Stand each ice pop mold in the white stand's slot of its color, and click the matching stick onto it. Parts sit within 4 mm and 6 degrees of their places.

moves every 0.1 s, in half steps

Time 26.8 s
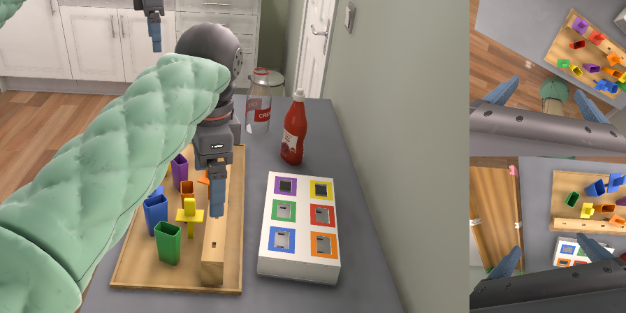C534 R494605383500600500475500597110e439569271 L452593518500600500525500403110e351559591

R498496499500500500460 L498498499
R490498506500500500460 L494498511
R479498518500502500460 L491498527
R462498539500510500460 L486496549
R444496559500522500500 L480496569
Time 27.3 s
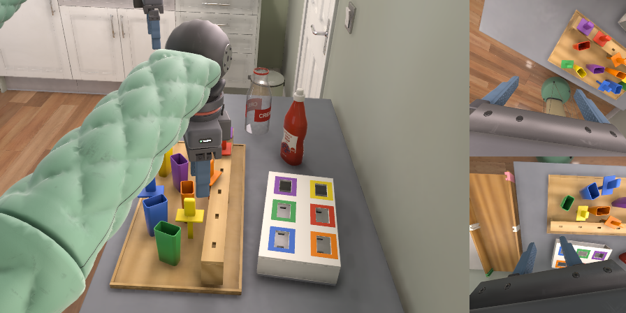C534 R489605389500600500480500598046e441568272 L451593525500600500525500403110e347561593

R435504568500530500500e522474541 L476498580e464526522
R434518570500536500500e522474541 L476498585e462524521
R444542556500540500500e522488536 L477496583e466524518
R458566541500540500500e524504528 L479498579e468528517
R474582525502540501500e523516521 L484498566e476524512
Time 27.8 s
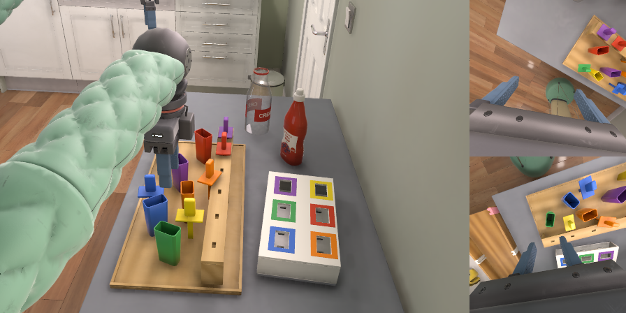C534 R475615403500600499513501599046e444563280 L445593547500600499525499403110e335569599

R480592517502540501500e523524516 L487496552e482518509
R486596509500538500500e523528512 L491496531
R488598505501534498500e523532512
R493584501501524498500e521530511
R496564498502512501500e518528509
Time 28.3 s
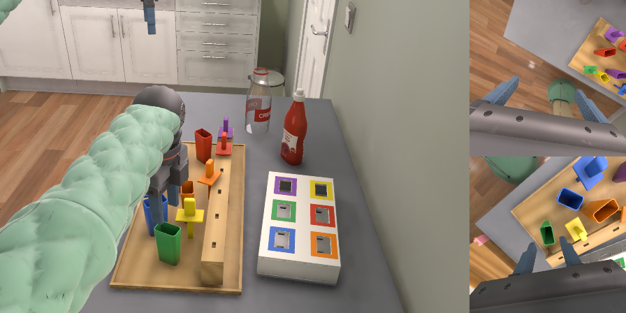C534 R472639406500600500540500592046e449569282 L443593553500600500525500403110e331571600

R498538499502504501500
R498518499
R498504499
hold
hold
hold
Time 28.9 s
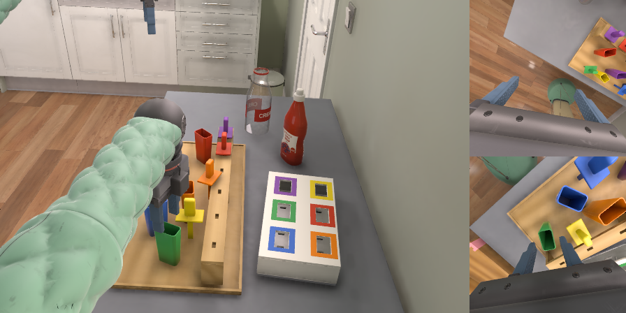C534 R472643406500600500541500591046e450572282 L443593552500600500525500403110e331571600

hold
L497496496
R498496495 L497494494
R497494494 L497492494
hold
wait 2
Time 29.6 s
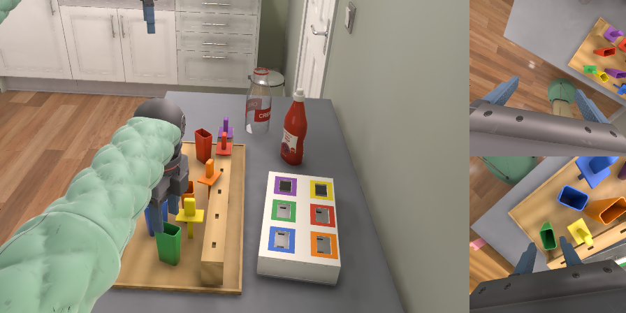C534 R472643405500600500541500591046e449572282 L443593552500600500525500403110e331571600

R500508500
R500518500
R501530498498500499500
R499534497
R499532497
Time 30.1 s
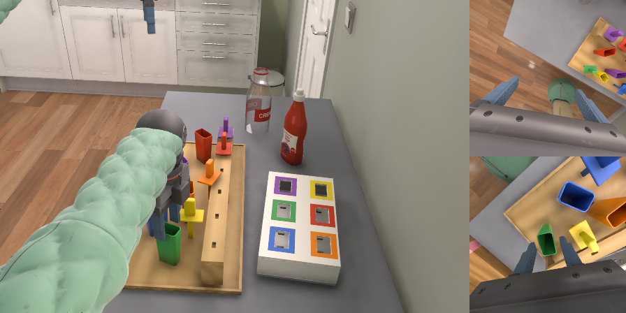C534 R472648406500600499540501591046e451574283 L443593552500600500525500403110e331571600

R497522496500502500482
R497512496
hold
hold
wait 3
R498484499e503492508
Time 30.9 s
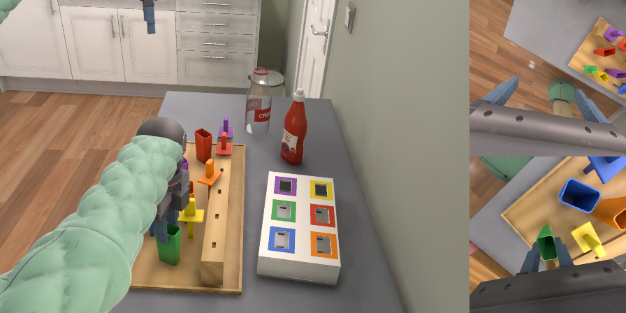C534 R472652405500600499541501591030e451576283 L443593552500600500525500403110e331571600

R498464499e498484504
R498432499e493474501
R497406496e490470502
R499394497e487462502
R501394498e489462508
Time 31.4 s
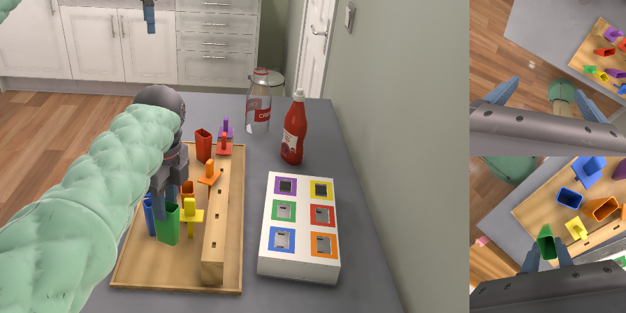C534 R472634406500600499541500591030e448568282 L443593552500600500525500403110e331571600

R510416503500502500500e497470514
R523438508500506500500e505478521
R545458517500518500500e516482533
R560474524500528500500e524486544
R561484525500536500500e525490547
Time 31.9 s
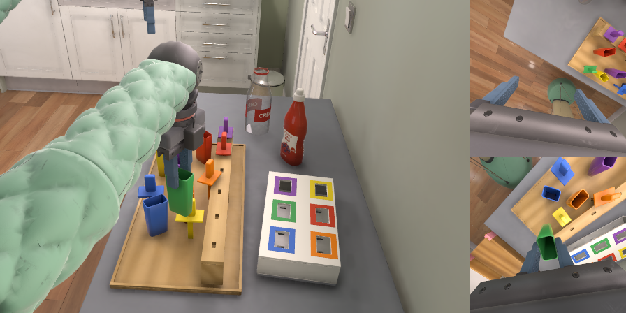C534 R479620409500600499549500587030e448561287 L443593552500600500525500403110e331571600

R556490522501538498500e523492543
R552492521501540498500e521490542
R551492520501540498500
R551494520501538498500
R552496521500538500500
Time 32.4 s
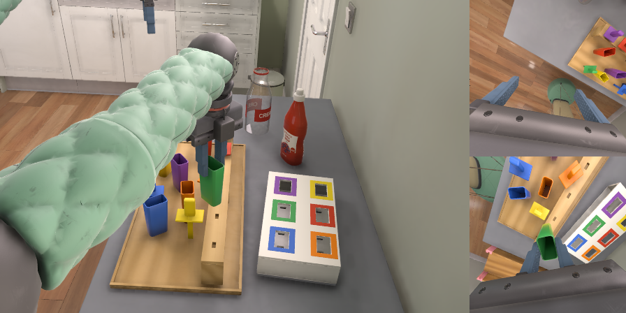C534 R495618416500600500577500563030e452558296 L443593552500600500525500403110e331571600

R552498521500540500500
R552498521501540498500e522494550
R551496520501538498500e520494549
R551496520501538498500e522496550
R551498520501538498500e523500550
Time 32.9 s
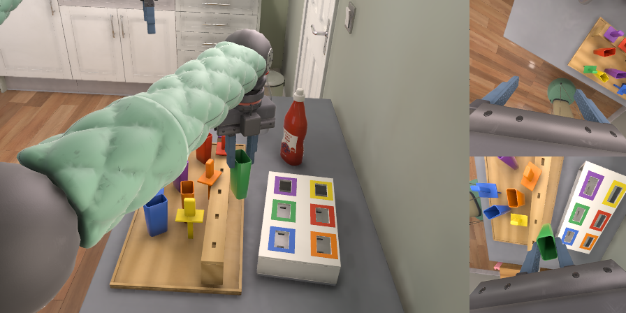C534 R507618421500600499593500536030e456556306 L443593552500600500525500403110e331571600

R551498520501538498500e523500555
R553500519500540500500e521502554
R554500521500540500500
R560502524501538498500
R565506527501536498500
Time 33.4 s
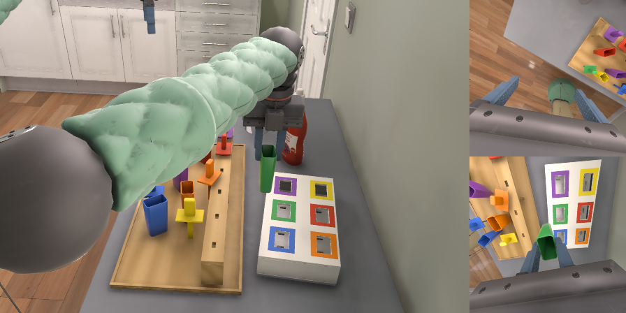C534 R523619428500600500600500498030e460555318 L443593552500600500525500403110e331571600

R564514524501526498500
R552524521500512500500
R530544511e523530542
R509558500e519530524
R498556495501500498500
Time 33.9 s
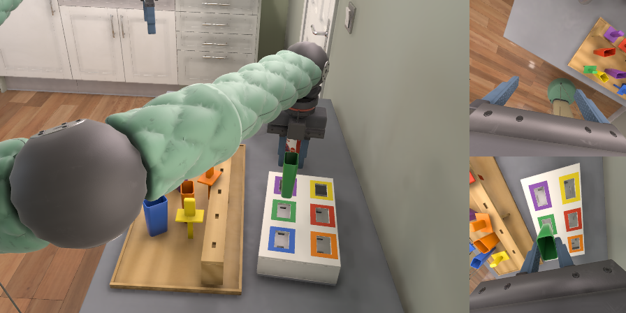C534 R534628433499600499599500486030e464560327 L443593552500600500525500403110e331571600

R497542496
R498526499
R498512499
hold
hold
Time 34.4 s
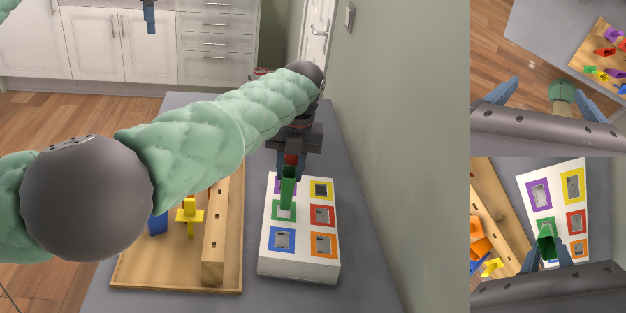C534 R534635433500600500599500486030e466563327 L443593552500600500525500403110e331571600

hold
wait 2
R497506496
R496516498499502502500
R499534497
R499546497
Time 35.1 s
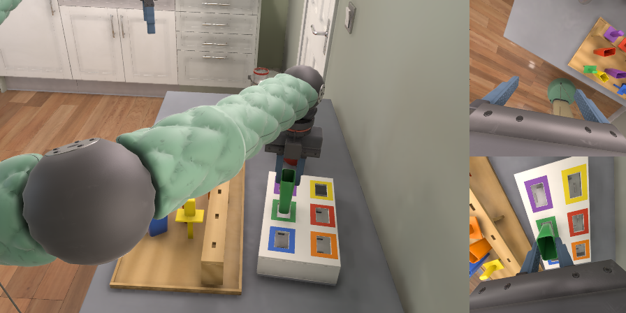C534 R534639433499600499599501485030e466564327 L443593552500600500525500403110e331571600

R499558497
R499558497e515532519
R497546496
R496524498
R496510498
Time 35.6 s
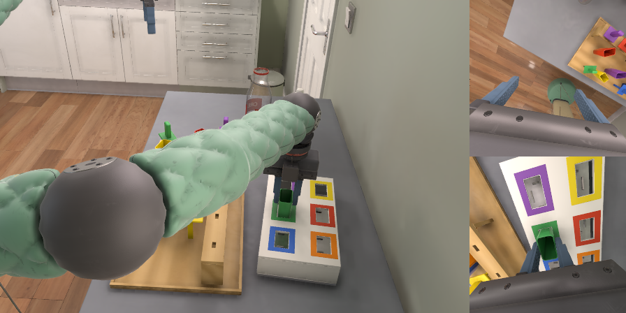C534 R534652433499600499599501485030e468569327 L443593552500600500525500403110e331571600

hold
hold
hold
R499502497500500500512
hold
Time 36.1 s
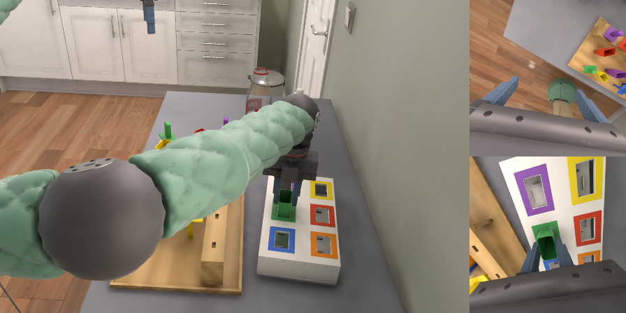C534 R534652433500600500599500485034e468570327 L443593552500600500525500403110e331571600

hold
hold
R496492498
R496480498
R496464498
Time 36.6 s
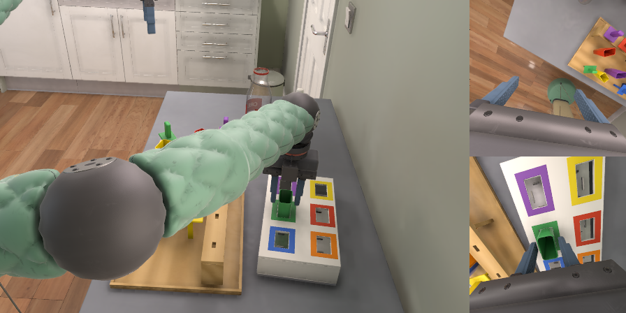C534 R534651433500600499599500485042e468569327 L443593552500600500525500403110e331571600

R492442503
R482428513500498500500
R457432539500492500500
R435446561500488500487e500474543
R419464573500482500500e501476550
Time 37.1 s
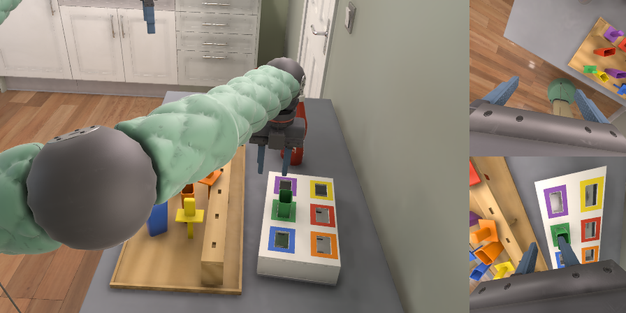C534 R526637441500600499599500490042e466562330 L443593552500600500525500403110e331571600

R416476576500478500500
R415490577500476500500
R414494579502476501500
R415498577502476501500e508500563
R413496576502476501500e506496566
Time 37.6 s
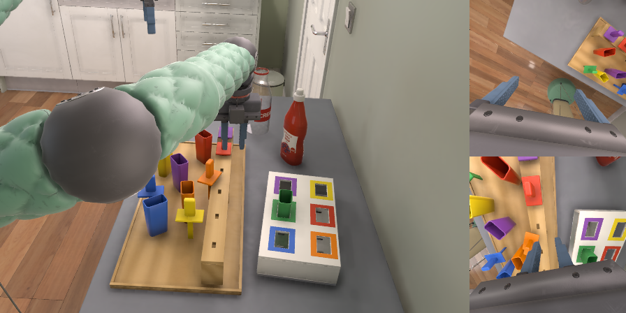C534 R502634463500600499599500513029e466558341 L443593552500600500525500403110e331571600

R412496578500474500500
R412496578500474500500
R415498577500476500500
R415498577502476501500e502504578
R415500577502476501500
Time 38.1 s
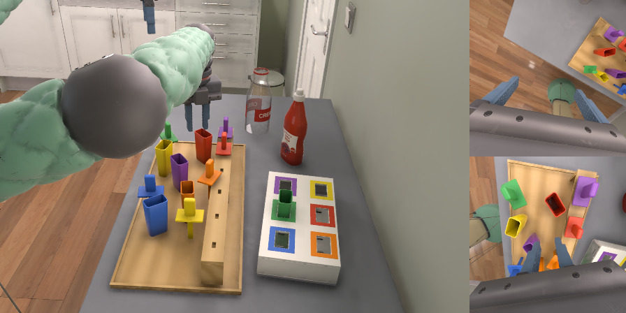C534 R480634483500600499594500534029e466555358 L443593552500600500525500403110e331571600

R415502577502478501500
R416504576500482500500
R425508567501490498500
R442512551503494499500e497510566
R463514532502498501500
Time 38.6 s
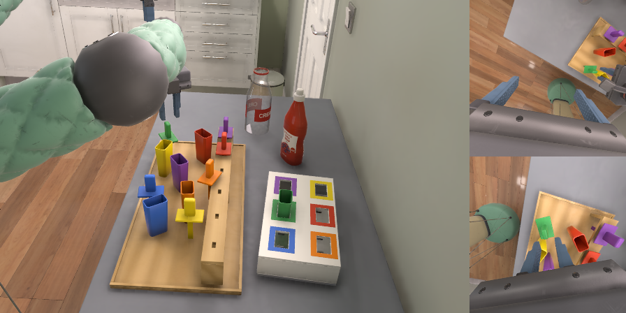C534 R461637500500600500589500545029e464555375 L443593552500600500525500403110e331571600

R482510513
R492506503
hold
hold
hold
